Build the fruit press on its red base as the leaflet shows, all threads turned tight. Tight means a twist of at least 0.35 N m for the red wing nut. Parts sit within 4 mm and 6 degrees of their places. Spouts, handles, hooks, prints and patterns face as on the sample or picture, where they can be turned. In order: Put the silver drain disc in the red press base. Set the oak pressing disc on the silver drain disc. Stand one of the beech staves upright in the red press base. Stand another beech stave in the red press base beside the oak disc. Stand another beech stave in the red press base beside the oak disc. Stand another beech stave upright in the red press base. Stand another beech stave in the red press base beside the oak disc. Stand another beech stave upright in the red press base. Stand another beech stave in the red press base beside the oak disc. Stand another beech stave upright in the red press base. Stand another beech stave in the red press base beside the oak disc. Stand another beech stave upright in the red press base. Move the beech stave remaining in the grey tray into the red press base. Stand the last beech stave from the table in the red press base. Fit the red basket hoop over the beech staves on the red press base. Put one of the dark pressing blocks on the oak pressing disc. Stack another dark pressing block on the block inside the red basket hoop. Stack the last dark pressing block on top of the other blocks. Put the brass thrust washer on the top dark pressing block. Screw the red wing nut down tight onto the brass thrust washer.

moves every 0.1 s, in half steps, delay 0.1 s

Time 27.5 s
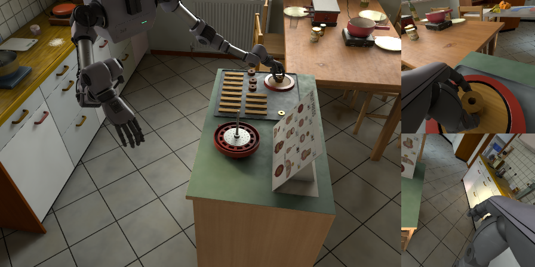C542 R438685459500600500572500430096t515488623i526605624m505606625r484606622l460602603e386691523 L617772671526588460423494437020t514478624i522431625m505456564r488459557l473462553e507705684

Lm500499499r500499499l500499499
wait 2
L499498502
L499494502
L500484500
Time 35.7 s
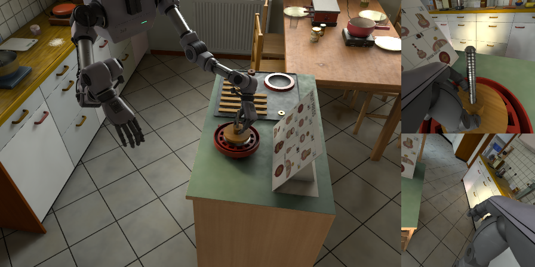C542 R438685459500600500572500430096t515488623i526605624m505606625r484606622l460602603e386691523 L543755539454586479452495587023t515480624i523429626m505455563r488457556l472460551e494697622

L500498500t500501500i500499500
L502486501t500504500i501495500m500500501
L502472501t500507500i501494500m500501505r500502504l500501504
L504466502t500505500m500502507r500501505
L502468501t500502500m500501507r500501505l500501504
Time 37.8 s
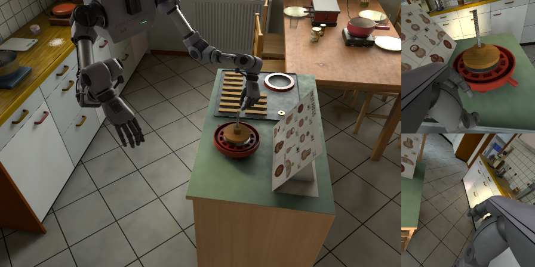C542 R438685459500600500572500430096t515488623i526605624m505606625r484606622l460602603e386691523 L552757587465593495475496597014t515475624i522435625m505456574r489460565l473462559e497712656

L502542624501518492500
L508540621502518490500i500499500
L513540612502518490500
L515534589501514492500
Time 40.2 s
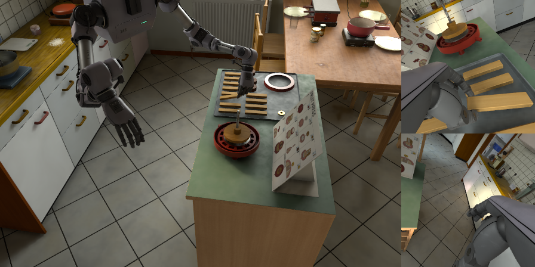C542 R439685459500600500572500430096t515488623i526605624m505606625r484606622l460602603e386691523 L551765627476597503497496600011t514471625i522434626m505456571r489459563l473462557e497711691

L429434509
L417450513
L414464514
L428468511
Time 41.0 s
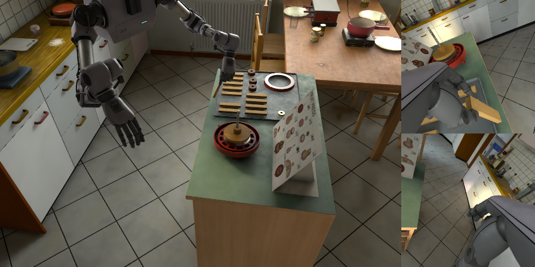C542 R438685459500600500572500430096t515488623i526605624m505606625r484606622l460602603e386691523 L526747630476597503497496600011t515472625i522435626m505456570r489459562l473462556e490701718

hold
L500498496t501494499i500506499
L500490474498508499500t501492498i499508498m500500498r500500499l500500499
L501478446497516497500t501491498m500500497r500499497l500500498
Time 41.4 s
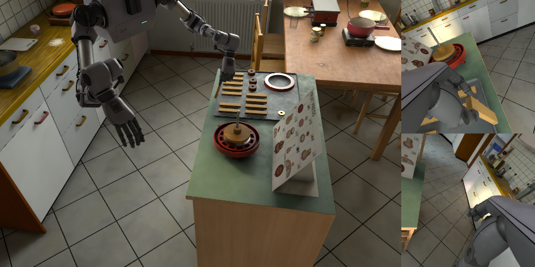C542 R439685459500600500572500430096t515488623i526605624m505606625r484606622l460602603e386691523 L526747630476597503498496600011t515472625i522435626m505456570r489459562l473462556e490702717

L505468417497524492500i499509497m500500497
L509462397498532490500m500500497r500499497l500500498
L513460382498536490500t502490498l500499498
L515464376495536491500t502488497i499510497m500499497r500499498
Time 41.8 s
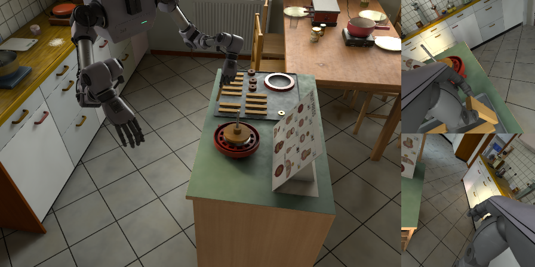C542 R438685459500600500572500430096t515488623i526605624m505606625r484606622l460602603e386691523 L528740611482598504517499598010t515471625i522436626m505456566r488458559l473462554e489714693

L512474379495534491500t502487497i499512497r500499498l500499498
L509482376493534491500t503486496i499514496m500499498
L506490377493534491500t503484496i499515495l500499498
L504496378493534491500t503483495i498517494m500500499r500500499
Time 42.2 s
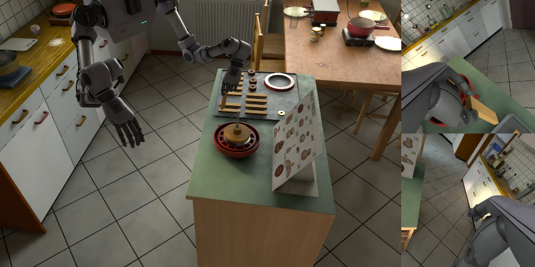C542 R438685459500600500572500430096t515488623i526605624m505606625r484606622l460602603e386691523 L531735585489599503542502591010t515471624i522436626m505455564r488457556l472461552e489716653

L500502376492534492500
L499506384492532492500
L500510409492526494500t504483495
L500512437493518495500
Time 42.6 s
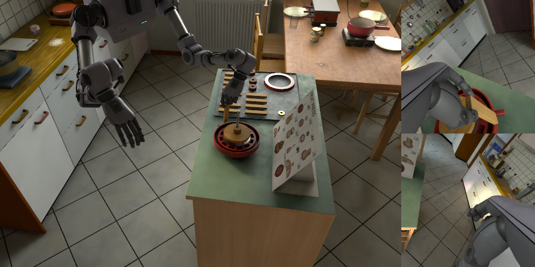C542 R438685459500600500572500430096t515488623i526605624m505606625r484606622l460602603e386691523 L531736560494600501563503578010t514470624i522436626m505455563r488457556l472460551e490704627

L502510470497510497500
L500504489
L502502501t504485496i499514495
Lt503490498i499510497
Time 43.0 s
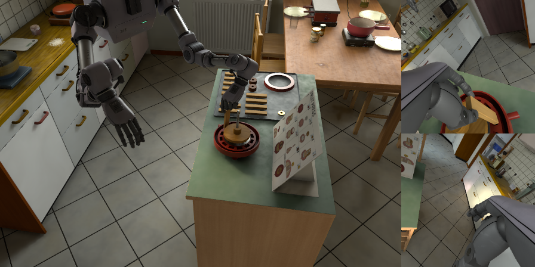C542 R439685459500600500572500430096t515488623i526605624m505606625r484606622l460602603e386691523 L531737554496600499568504573010t515471625i522436626m505455563r488457556l472460551e491697620

Lt503492498i499508497
Lm500500501r500500501l500500501
L499500502495498496500t502491498
L499500502491498492500
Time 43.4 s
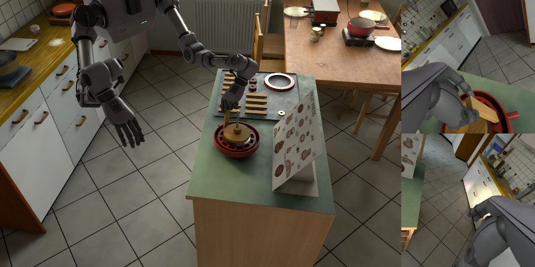C542 R438685459500600500572500430096t515488623i526605624m505606625r484606622l460602603e386691523 L531738554496600498568504573011t516471625i522436625m505455563r488457556l472460551e491698621

L497502503491498492500
hold
L500500500498500499500
hold
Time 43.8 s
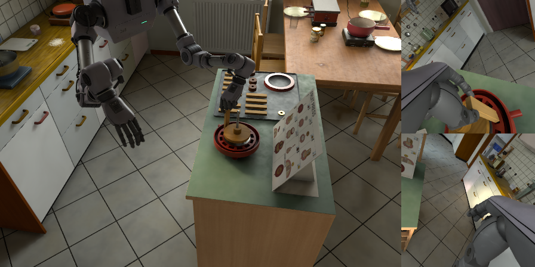C542 R438685459500600500572500430096t515488623i526605624m505606625r484606622l460602603e386691523 L531738554501600493567505574011t516471625i522436625m505455564r488457557l472460552e488701623

hold
L499500497501502498500
L498500495504506495500
L498502495504508495500
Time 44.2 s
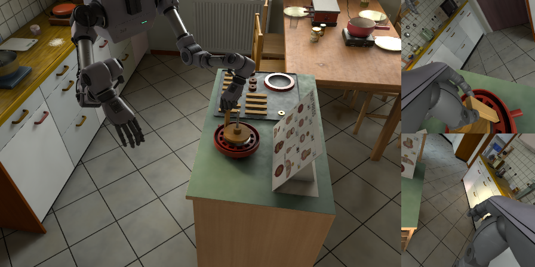C542 R438685459500600500572500430096t515488623i526605624m505606625r484606622l460602603e386691523 L531738554502600494568504573011t516471625i522436625m505455564r488457557l472460552e488701623

L499506497
L500510500
L500512500
L500512500
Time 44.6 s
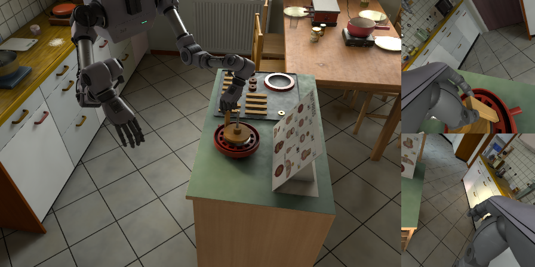C542 R438685459500600500572500430096t515488623i526605624m505606625r484606622l460602603e386691523 L531739553503600495570502571011t516471625i522436625m505455564r488457557l472460552e488700621

L500512500
L499510502
L499510502
L500510500
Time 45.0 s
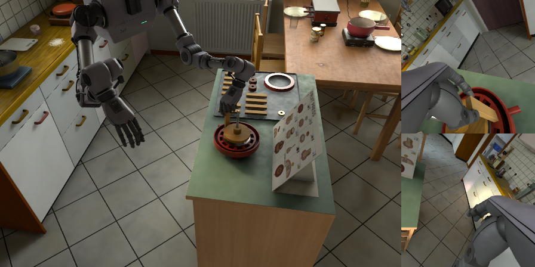C542 R438685459500600500572500430096t515488623i526605624m505606625r484606622l460602603e386691523 L531742554503600495570502571011t516471625i522436625m505455564r488457557l472460552e488700622

L500510500
L500508500t500491498i499508498r500501501
hold
hold
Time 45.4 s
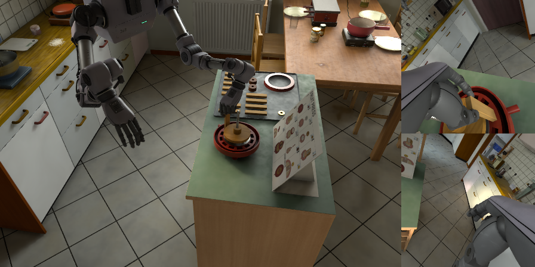C542 R438685459500600500572500430096t515488623i526605624m505606625r484606622l460602603e386691523 L531744554503600495570502571011t515471625i522435625m505455564r488458557l472460552e488701622

hold
L500500500t501496499i500504499
L500502500t501500500i500501500
Lt500501500i500499500
L500498500t500501500
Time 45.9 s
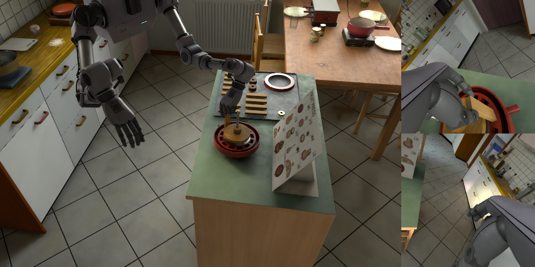C542 R438685459500600500572500430096t515488623i526605624m505606625r484606622l460602603e386691523 L531744554503600495570502571012t515472625i522435626m505455564r488458557l472460552e488701622

L499478502500498500500t500501500i500499500
L501462507500492500500t500501500i500499500
L504462528502476501500t500505500i500495500
L506474552503458503500m500501505r500501504l500502504
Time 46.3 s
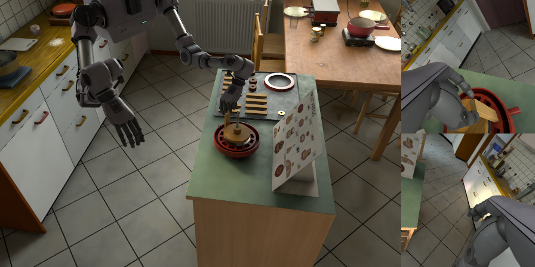C542 R439685459500600500572500430096t515488623i526605624m505606625r484606622l460602603e386691523 L531739555503600495567502574014t515473625i522433626m505455564r488458558l472460552e487701622

L506482572503446503500i500497500m500501507r500501505l501502505
L510484580503442503500m500501507r500502506l501502506
L509484582502440505500m500500506r500501505
L509486582502438505500l500500503
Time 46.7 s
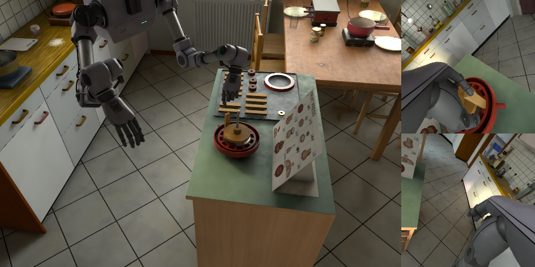C542 R438685459500600500572500430096t515488623i526605624m505606625r484606622l460602603e386691523 L532734570502600498533501594020t515478625i523429626m505456571r489460563l473462557e482712635

L507490581502438505500
L505492580502440505500m500500501r500500501
L505492585500438504500
L507496586500438504500
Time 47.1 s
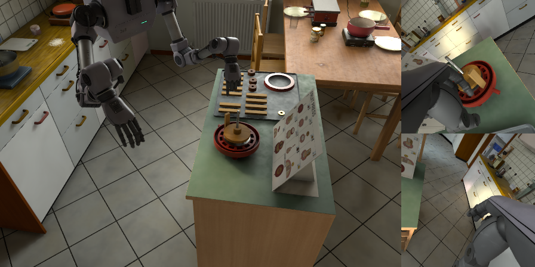C542 R438685459500600500572500430096t515488623i526605624m505606625r484606622l460602603e386691523 L534732587499600499488501599020t515478625i523429626m505456574r489460566l473462559e476720651

L506500583500440506500
L505502580500440506500
L504504582498440504500
L503508581498440504500
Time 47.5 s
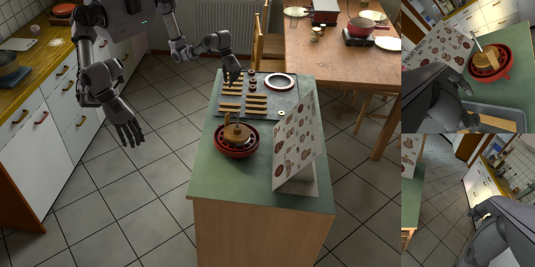C542 R438685459500600500572500430096t515488623i526605624m505606625r484606622l460602603e386691523 L535732605496600497445500584020t515478625i523429626m505456574r489460566l473462559e471724668

L502512583498438504500
L502516583498438504500
L503520581497440503500
L502524583497438503500
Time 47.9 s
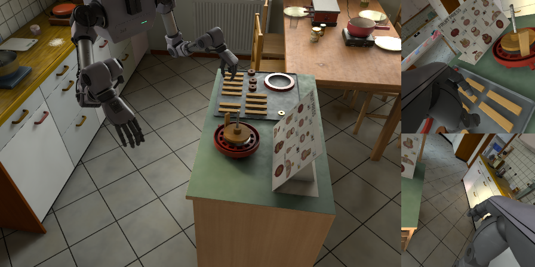C542 R438685459500600500572500430096t515488623i526605624m505606625r484606622l460602603e386691523 L535734623496600493414500551020t515478625i523429626m505456574r489460566l473462559e464724685

L499526580497438503500
L499530575497438503500
L500534578495438502500
L500536576496440500500
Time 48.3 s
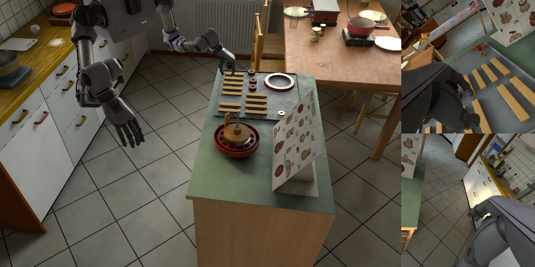C542 R438685459500600500572500430096t515488623i526605624m505606625r484606622l460602603e386691523 L535740639497599488400498509020t515478625i523429626m505456574r489460566l473462559e458720700

L500538576496438500500
L499540574496438500500
L499540574496438498500
L499542574496438498500
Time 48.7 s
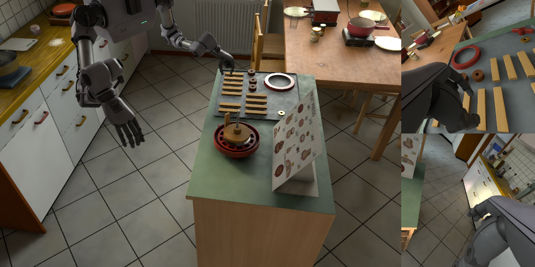C542 R438685459500600500572500430096t515488623i526605624m505606625r484606622l460602603e386691523 L535748655504599485407498464020t515478625i523429626m505456574r489460566l473462559e454716711

L501542570496438498500
L502544572496436498500
L500542572497438497500
L500542572497438497500
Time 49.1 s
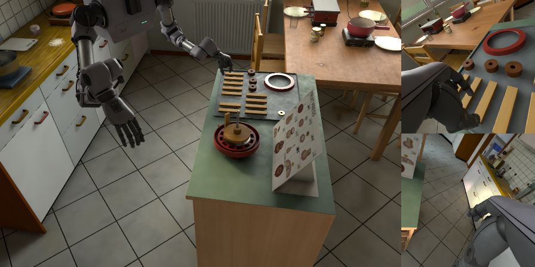C542 R438685459500600500572500430096t515488623i526605624m505606625r484606622l460602603e386691523 L536757671512598485432497427020t515478625i523429626m505456574r489460566l473462559e453713716

L502542572497438497500
L505540571497438497500
L505538571499438497500
L505536565499442497500
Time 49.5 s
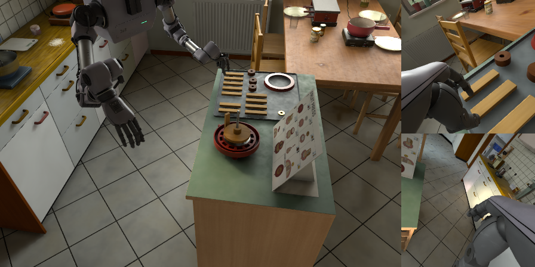C542 R438685459500600500572500430096t515488623i526605624m505606625r484606622l460602603e386691523 L536766686520598490471497404020t515478625i523429626m505456574r489460566l473462559e457710720

L504528552499454497500
L503520540501466498500
L502510520501482498500
hold
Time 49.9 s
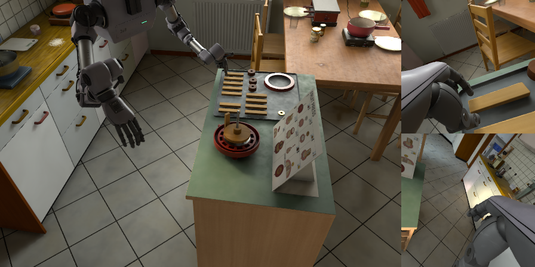C542 R438685459500600500572500430096t515488623i526605624m505606625r484606622l460602603e386691523 L537771697524597497501497400020t515478625i523429626m505456574r489460566l473462559e463708722

L500500500
hold
L500504500t501496500i500502500
L497518501t500493500i499506500
L496530505499500502500
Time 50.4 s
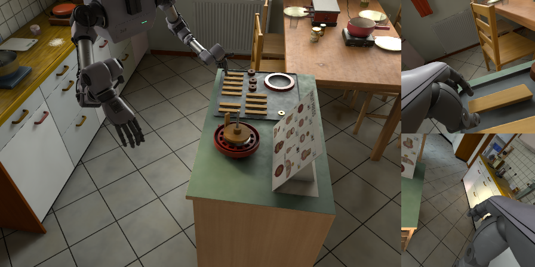C542 R439685459500600500572500430096t515488623i526605624m505606625r484606622l460602603e386691523 L538772697524597497502496400018t515476625i522430626m505456574r489460566l473462559e464708722

L498524506t500494500i500506500
L501512503t500499500i499506500
L500508500t501496499i500504499m500500499r500500499l500500499
L500510500i500503499m500500498r500500498l500500498
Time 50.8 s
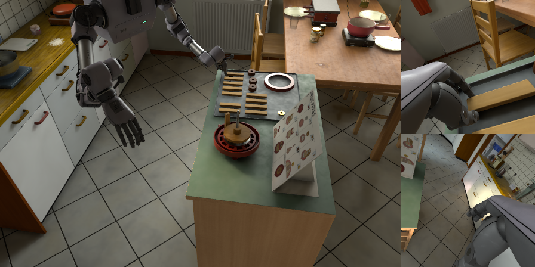C542 R439685459500600500572500430096t515488623i526605624m505606625r484606622l460602603e386691523 L537776698524597497502496400012t514473625i522436626m505456574r489460566l473462559e462709721

L498512499m500500497
L500508500t502494499i500504499r500499498l500500498
L504484500
L512454498
L529426497m500500499r500500499
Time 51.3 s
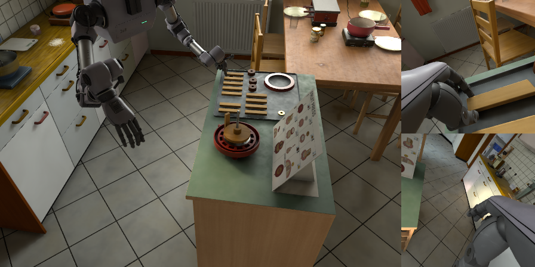C542 R438685459500600500572500430096t515488623i526605624m505606625r484606622l460602603e386691523 L537775698523597496502496400011t515472625i522435626m505456571r489459563l473462557e463709721

L544416495
L560422491
L575434488
L586450486
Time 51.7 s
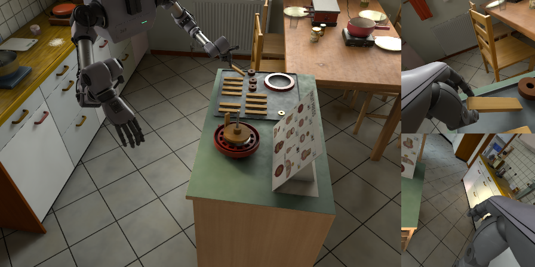C542 R438685459500600500572500430096t515488623i526605624m505606625r484606622l460602603e386691523 L546759697524597497502496400011t515472625i522435626m505456570r489459563l473462557e476699728

L590464488
L574468490
L547468492
L523480497
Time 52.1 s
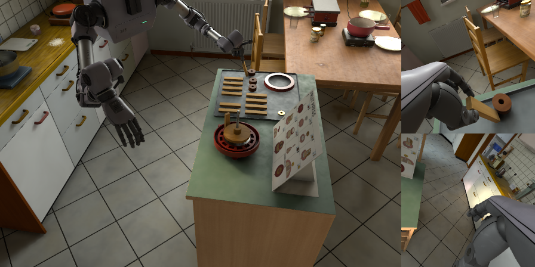C542 R439685459500600500572500430096t515488623i526605624m505606625r484606622l460602603e386691523 L563750694523597496502496400011t515472625i522435626m505456570r489459562l473462557e490698723

hold
L500500500
hold
L499498497501502498500t500494499i499506499
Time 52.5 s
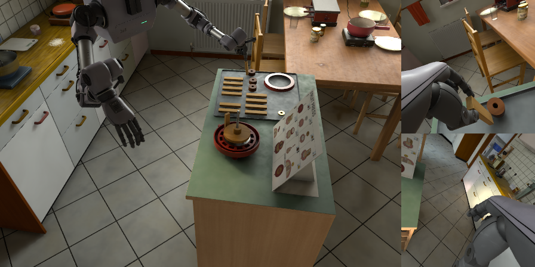C542 R438685459500600500572500430096t515488623i526605624m505606625r484606622l460602603e386691523 L566747694523597497502496400011t515472625i522435626m505456570r489459562l473462557e492697721

L499490476500512500500t500492498i499508498m500500498r500500498l500499498
L499480452502526501500m500500497r500500497
L504472424501542503500t501491498i499509497m500500497l500500498
L507466405501554503500t502491498m500500497r500499498l500499498
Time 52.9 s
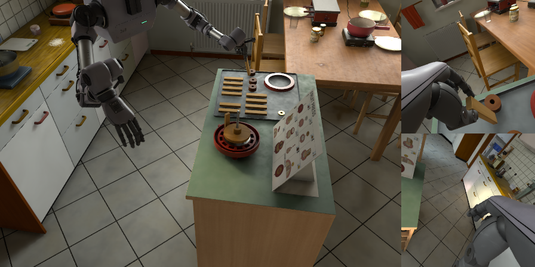C542 R439685459500600500572500430096t515488623i526605624m505606625r484606622l460602603e386691523 L566745689523597495493497400010t514471624i522435626m505456569r489459561l473461555e491700719

L514464395502560501500r500499498
L517466392504560502500i499509497m500499498l500499498
L519470393504560502500t503489497i499511497m500499498r500499498
L522472392502560501500t503487497i499512496m500499498r500499498l500499498
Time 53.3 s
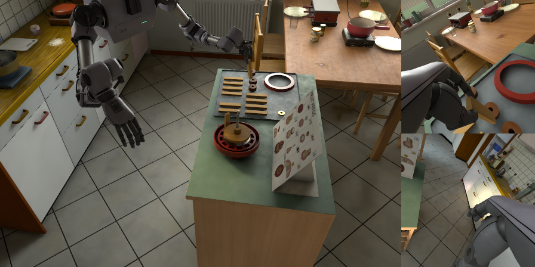C542 R438685459500600500572500430096t515488623i526605624m505606625r484606622l460602603e386691523 L568738667517598488453498412010t514471625i522436626m505456566r488458558l472460553e488711703

L522476392502560501500t503485496i499514496
L523478390502560501500t503484496i499516495m500500499
L518484390503560499500t503486496i499514495m500500499
L517486388503562499500t503485496i498516495r500500499
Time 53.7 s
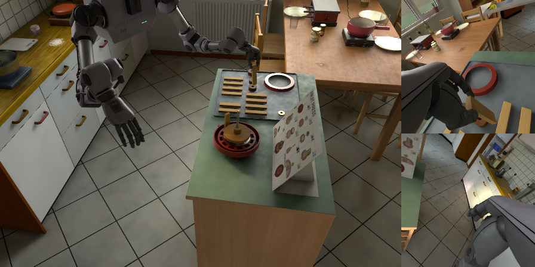C542 R438685459500600500572500430096t515488623i526605624m505606625r484606622l460602603e386691523 L573733644510598484420498440010t514471624i522436626m505455564r488457556l472460551e489716684

L512490385503562499500t504483495i499517494
L509492387503560499500
L504498387503560499500
L500500387503560499500
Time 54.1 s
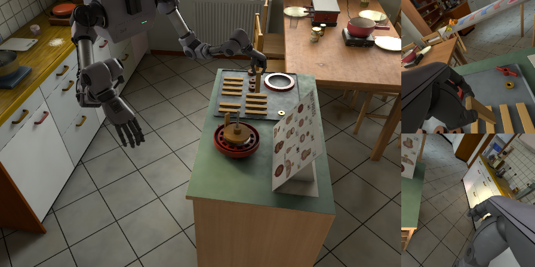C542 R438685459500600500572500430096t515488623i526605624m505606625r484606622l460602603e386691523 L575730619503599484402499481010t514471624i522436626m505455563r488457556l472460551e489717666

L496502386503560499500
L493504384501562498500
L489506387501560498500
L483508386501560498500
